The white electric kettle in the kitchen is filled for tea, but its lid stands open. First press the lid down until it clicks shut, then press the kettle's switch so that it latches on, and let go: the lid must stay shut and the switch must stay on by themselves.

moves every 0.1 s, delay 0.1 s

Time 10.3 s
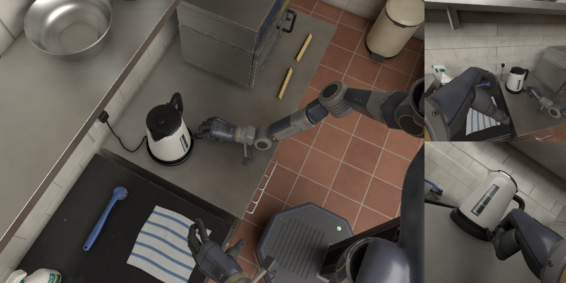C568 R485825386423562515439422512000t521544580i517549625m506543574r490540567l478539560e596762389 L501732281510575565592519464096t515512623i521394624m504394625r487393622l472396602e554767218

R515465498501500502500
R525462496
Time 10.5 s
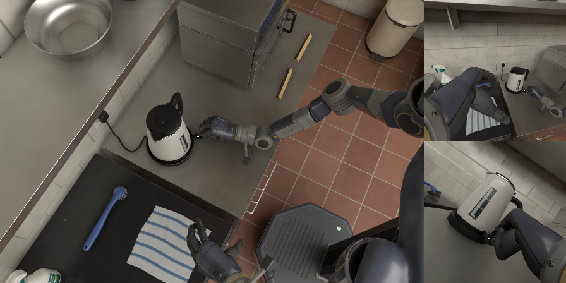C568 R486820385424563516439422513000t521544580i517548625m506543574r490540567l478539560e601762392 L501732281510575565592518464096t515512623i521394624m504394625r487393622l472396602e554767218

R532464494500500503500
R536467493500500503500
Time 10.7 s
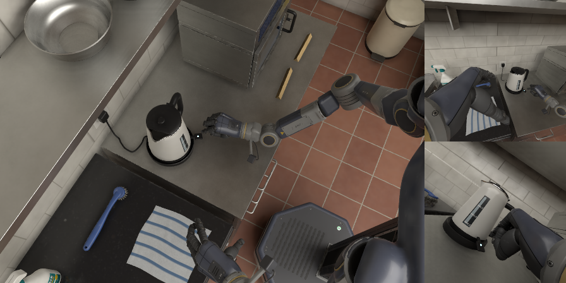C568 R493810384422561516440421512000t521544580i517548624m506543574r490540567l478539560e615763398 L501732281510575565592518464096t515512623i521394624m504394625r487393622l472396602e554767218

R537473492500499502500
R536479492500499502500
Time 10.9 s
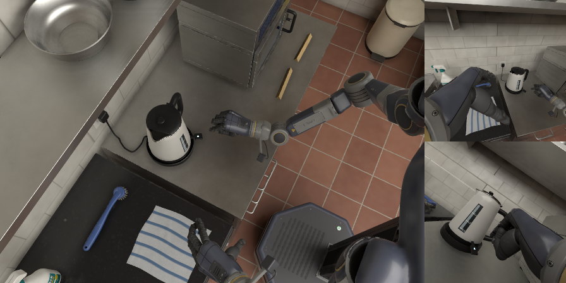C568 R499805383421560516442420512000t521544580i517548624m506543574r490540567l478539560e620763399 L501732281510575565592519464096t515512623i521394624m504394625r487393622l472396602e554767218

R530485494
R522490496500500502500
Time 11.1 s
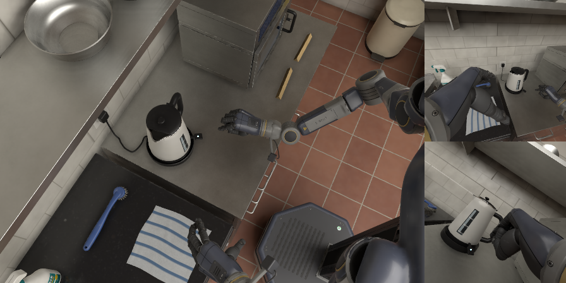C568 R508799381420558516443419512000t521544580i517548624m506543574r490540567l478539560e631761400 L501732281510575565592519464096t515512623i521394624m504394625r487393622l472396602e554767218

R512495498
hold
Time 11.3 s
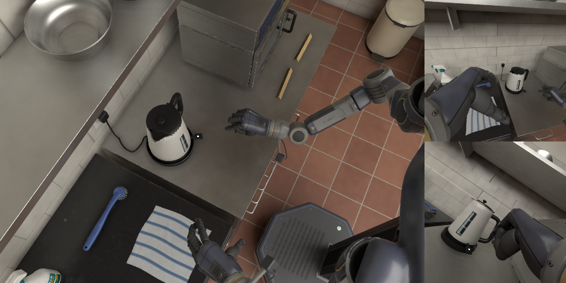C568 R511797380420558516444418512000t521544580i517548624m506543574r490540567l478539560e633761401 L501732281510575565592519464096t515512623i521394624m504394625r487393622l472396602e554767218

hold
hold
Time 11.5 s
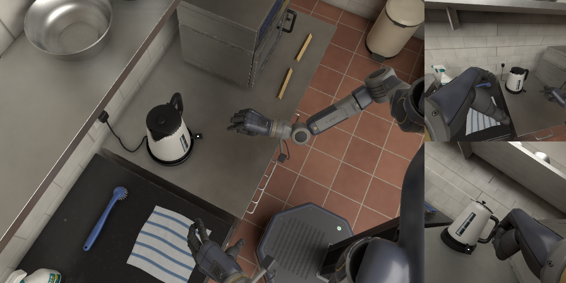C568 R512797380420557516444418512000t521544580i517548624m506543574r490540567l478539560e634760401 L501732281510575565592519464096t515512623i521394624m504394625r487393622l472396602e554767218

hold
hold
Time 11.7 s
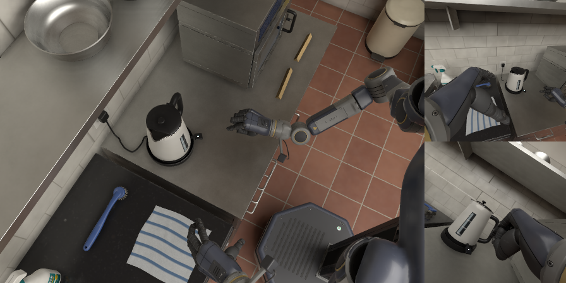C568 R512797380420557516444418512000t521544580i517548624m506543574r490540567l478539560e634760401 L501732281510575565592518464096t515512623i521394624m504394625r487393622l472396602e554767218

hold
hold
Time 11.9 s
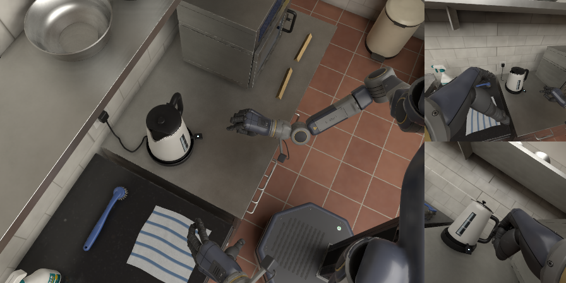C568 R512797380420557516444418512000t521544580i517548624m506543574r490540567l478539560e634760401 L501732281510575565592519464096t515512623i521394624m504394625r487393622l472396602e554767218

hold
hold
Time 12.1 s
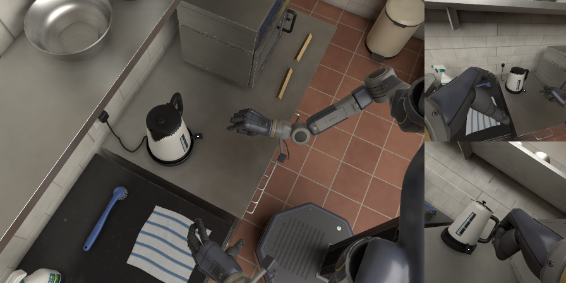C568 R512797380420557516444418512000t521544580i517548624m506543574r490540567l478539560e633760401 L501732281510575565592519464096t515512623i521394624m504394625r487393622l472396602e554767218

hold
hold
